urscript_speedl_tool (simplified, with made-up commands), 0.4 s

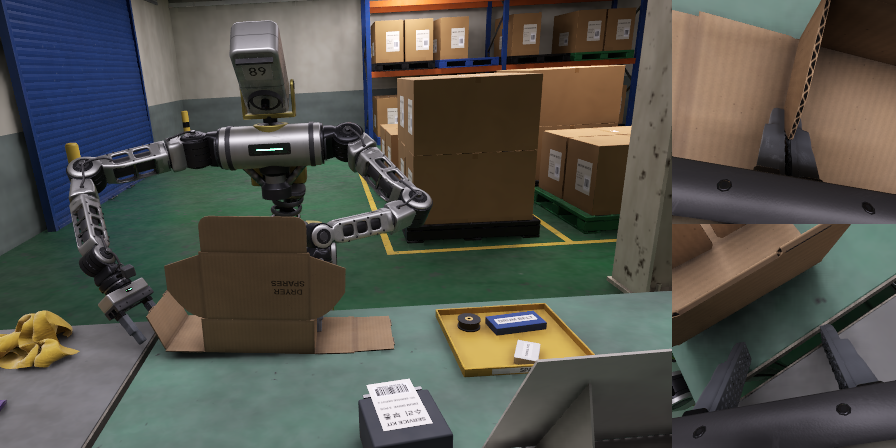R -461 557 1005, 59 77 -26, -37 -3 -93, 65. L -74 560 996, -6 95 -30, -100 -6 3, 2. Base. Camera 587, -2 30 95, 100 5 0

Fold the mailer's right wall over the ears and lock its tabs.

right: speedl(in_tool([0.056, -0.025, 0.066, -0.01, -0.01, -0.01]), a=5)
right: rq_move(105)
left: speedl(in_tool([-0.001, -0.002, 0.002, -0.12, 0.02, -0.04]), a=5)
left: rq_move(254)
set_base([0.000, 0.000, 0.000])
